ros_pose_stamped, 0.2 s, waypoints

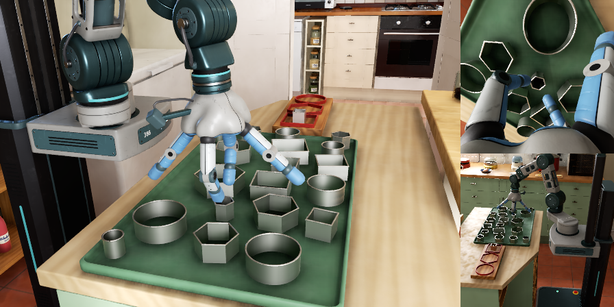R 465 -295 70, 7 0 -100, -2 100 -1, 41, tips 0 -30 157, 124 0 138, 0 30 158, -124 0 138. Base. Camera 673 -891 383, -29 88 -38, 95 30 -3
pose: {position: {x: 0.4646, y: -0.2947, z: 0.0704}, orientation: {x: -0.008, y: 0.999, z: -0.002, w: 0.035}}
gripper: {position: 0.0406}
thumb: {thumb_x: 0.0000, thumb_y: -0.0299, thumb_z: 0.1573}
index: {index_x: 0.1239, index_y: 0.0000, index_z: 0.1382}
middle: {middle_x: 0.0000, middle_y: 0.0296, middle_z: 0.1576}
ring: {ring_x: -0.1239, ring_y: 0.0000, ring_z: 0.1383}
base: {forward: 0.0000, left: 0.0000, turn_left: 0.000}

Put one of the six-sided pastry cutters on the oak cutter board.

pose: {position: {x: 0.4641, y: -0.2939, z: 0.0573}, orientation: {x: -0.008, y: 0.999, z: -0.003, w: 0.035}}
gripper: {position: 0.0402}
thumb: {thumb_x: 0.0000, thumb_y: -0.0293, thumb_z: 0.1573}
index: {index_x: 0.1236, index_y: 0.0000, index_z: 0.1387}
middle: {middle_x: 0.0000, middle_y: 0.0297, middle_z: 0.1575}
ring: {ring_x: -0.1236, ring_y: 0.0000, ring_z: 0.1388}
base: {forward: 0.0001, left: 0.0000, turn_left: 0.000}
